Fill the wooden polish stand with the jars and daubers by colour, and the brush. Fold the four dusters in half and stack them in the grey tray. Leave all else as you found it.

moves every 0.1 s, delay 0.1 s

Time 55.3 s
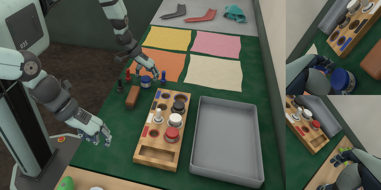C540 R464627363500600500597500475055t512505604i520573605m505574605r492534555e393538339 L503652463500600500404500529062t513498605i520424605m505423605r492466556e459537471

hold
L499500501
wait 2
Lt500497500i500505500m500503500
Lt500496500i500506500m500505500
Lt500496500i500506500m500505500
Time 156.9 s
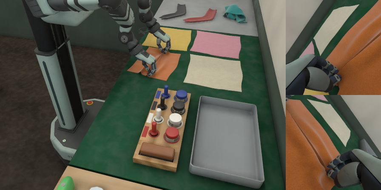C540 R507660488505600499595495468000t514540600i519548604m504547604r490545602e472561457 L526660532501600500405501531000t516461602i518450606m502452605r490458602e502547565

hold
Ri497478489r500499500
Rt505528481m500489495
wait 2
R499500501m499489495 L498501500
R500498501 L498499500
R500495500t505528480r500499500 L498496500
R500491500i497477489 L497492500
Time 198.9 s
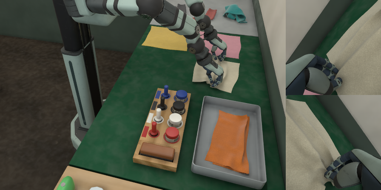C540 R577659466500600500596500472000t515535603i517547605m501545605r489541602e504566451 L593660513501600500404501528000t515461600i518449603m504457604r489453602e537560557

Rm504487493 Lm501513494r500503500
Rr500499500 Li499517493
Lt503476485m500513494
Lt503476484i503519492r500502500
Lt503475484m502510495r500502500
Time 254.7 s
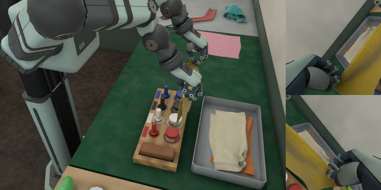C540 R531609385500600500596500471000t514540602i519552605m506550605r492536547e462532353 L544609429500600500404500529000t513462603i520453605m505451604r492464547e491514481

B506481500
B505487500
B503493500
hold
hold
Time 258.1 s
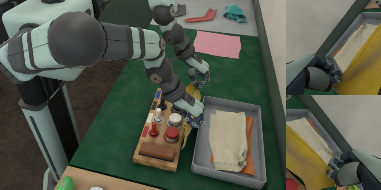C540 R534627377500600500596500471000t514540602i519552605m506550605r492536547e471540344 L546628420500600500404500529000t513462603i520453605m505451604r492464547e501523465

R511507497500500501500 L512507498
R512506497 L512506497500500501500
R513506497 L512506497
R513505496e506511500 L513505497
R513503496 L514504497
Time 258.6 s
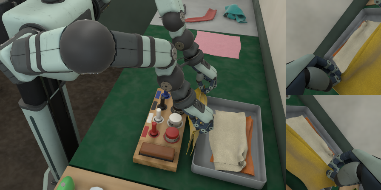C540 R541631375499600500596501471000t514540602i519552605m506550605r492536547e475545345 L554632418498600501404498529000t513462603i520453605m505451604r492464547e506529463

R513503496500500501500 L514503496500500500500
R513503497 L513503496
R514503497 L514503497
R514503497 L514503497500500501500
R514502496 L514503497
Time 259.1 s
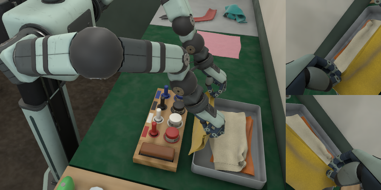C540 R549634372497600500596503471000t514540602i519552605m506550605r492536547e478549347 L562634416497600501404497529000t513462603i520453605m505451604r492464547e509534461

R513503496 L513503496
R513504496501500501500 L513504496
R513504496 L513504497500500501500
R513504497500500501500 L514505497
R513505497500500501500 L514505497500500501500
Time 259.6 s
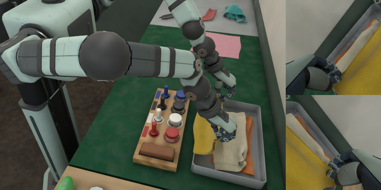C540 R557636370496600501596504471000t514540602i519552605m506550605r492536547e481552350 L570637413496600501404496529000t513462603i520453605m505451604r492464547e512540460

R513505496500500501500 L513506497501500501500
R513506497500500501500 L512505497501500501500
R512506497501500501500 L512506497500500501500
R511507497501500502500 L512508497500500502500
R511509496 L512509497
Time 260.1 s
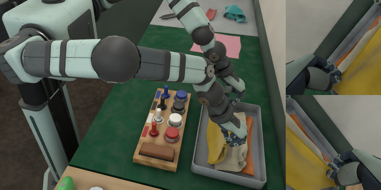C540 R563639368493600502595507471000t514540602i519552605m506550605r492536547e484556353 L576640412493600502405493529000t513462603i520453605m505451604r492464547e514545458

R511509497500500502500 L511509497501500502500
R511509497 L510509498
R510509498501500501500 L510509498500500502500
R510510497501500502500 L510510498500500502500
R509510497 L510510498
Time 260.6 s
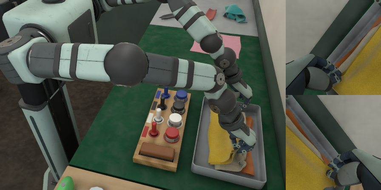C540 R570645366489599503595511471000t514540602i519552605m506550605r492536547e489564360 L583646409489599503405488529000t513462603i520453605m505451604r492464547e517557454

R509509498500500501500 L509510498501500501500
R507507498500500501500 L507508498
R505507499 L505506499500500501500
R503505499 L504504500
R501503499500500500500 L502503500
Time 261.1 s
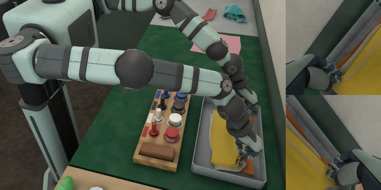C540 R574650365487599504595513472000t514540602i519552605m506550605r492536547e492570365 L587650408487599504405486529000t513462603i520453605m505451604r492464547e518565452

R500501500 L500501500
hold
L499499501
hold
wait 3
R497498500
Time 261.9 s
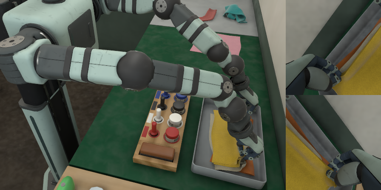C540 R575650365487599504595513472000t514540602i519552605m506550605r492536547e492572367 L588651408487599504405486529000t513462603i520453605m505451604r492464547e518567452

R496498500
hold
L498499502
L498499502
hold
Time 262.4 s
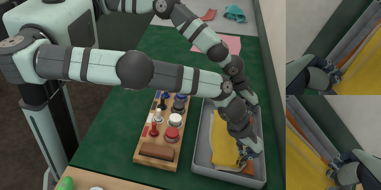C540 R575650365487599504595513472000t514540602i519552605m506550605r492536547e492571366 L588651408487599504405486529000t513462603i520453605m505451604r492464547e518567452

hold
R498500500t501510495i499493497m499492496 Lt501487493i498509496m500506497
R499500500t500498499i500499499m499499498r500499503 L499499500t500499499i499500499m500500499r500501503
R500499499t499484502i500506500m500506500r500499504 L501499500t499514502i500491500m500492501r500500506
R502498499t499480503i500508501m500509501r500497506 L502499500t499519502i500488500m500489501r500502508
R503498499t499481503i500508501m500510501r500498506 L503499500t499519502i500488501m500490502
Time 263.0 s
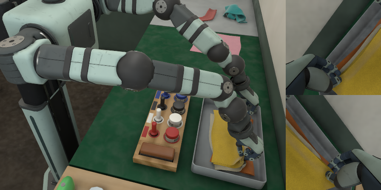C540 R575650364487599504595513471007t513533602i520554604m505553604r492535550e492572366 L588651408487599504405486529006t513467603i520449605m505448604r492465551e518568452

R503498500t500490502m500505501r500499504 L503499500t500511501i500494501m500495501
R502498500 L502498500t500504500i500498500
R501498500t500499500r500501501 L501497500
R499496499500500500500 L500496500
R497494500 L498495501
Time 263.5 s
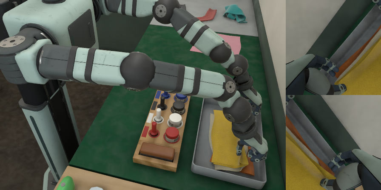C540 R578650364487599504595514472028t513519605i520560605m505560605r492534555e493575370 L590650407487599504405486529028t513481604i520441605m505441606r492466555e518571451

R497493500 L498493501
R497492501 L498492501
R497490501 L498490501
R496487501 L497487502
R495484501 L495483502
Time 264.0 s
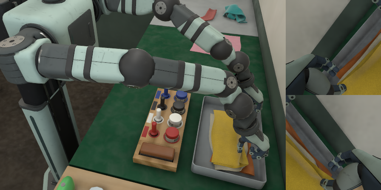C540 R577645364487599504595513472028t513519605i520560605m505560605r492534555e493571369 L590646407487599504405486529028t513481604i520440605m505441606r492466555e517567451

R492482501 L494481503
R488481502499500499500 L489481504500499499500
R483481504499500497500 L484481505499499497500
R479483506499500496500e487480474 L480482506499500496500
R477485507499500495500 L477485507499501495500
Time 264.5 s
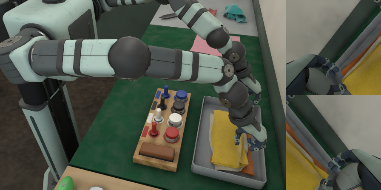C540 R572637365490599503595510471028t513519605i520560605m505560605r492534555e490561363 L586638409490599503405490528028t513481604i520440605m505441606r492466555e516555454

R477488507499500495500 L477488507499500495500
R478488507499500495500 L477489506498500496500
R480490506499500496500 L480489507499500496500
R483491505499500497500 L483490506499500497500
R486493505499500498500 L486493504499500497500
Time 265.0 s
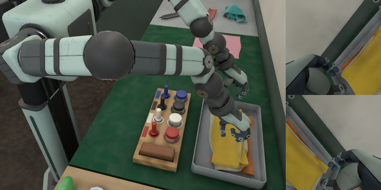C540 R562631368499600501596501471028t513519605i520560605m505560605r492534555e482552351 L575631412499600501404498529028t513481604i520440605m505441606r492466555e512540459

R488494504499500498500 L488494504499500498500
R491496503 L491495503
R494496502500500499500 L494496502500500499500
hold
hold
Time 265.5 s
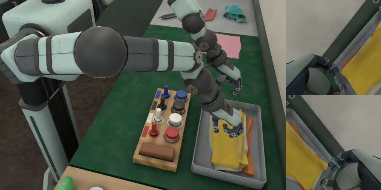C540 R557628370502600499596498471028t513519605i520560605m505560605r492534555e479549348 L571629413502600500404502529028t513481604i520440605m505441606r492466555e509535461

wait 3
R499500501
hold
hold
R499499501
hold
hold
B499503500
B498509500
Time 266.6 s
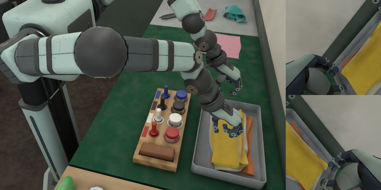C540 R558629370502600500596498471028t513519605i520560605m505560605r492534555e479549348 L571629413501600500404501529028t513481604i520440605m505441606r492466555e509535460

B497516500
B496523501
L500500504 B494530501
L500500503 B493536501
B491541501
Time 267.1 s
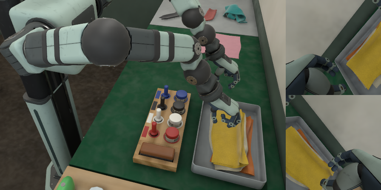C540 R559629381502600500596498472028t513519605i520560605m505560605r492534555e480549358 L572629425501600500404501528028t513481604i520440605m505441606r492466555e510535470

B490546501
B489552501
B489557502
B488560502
B487564502
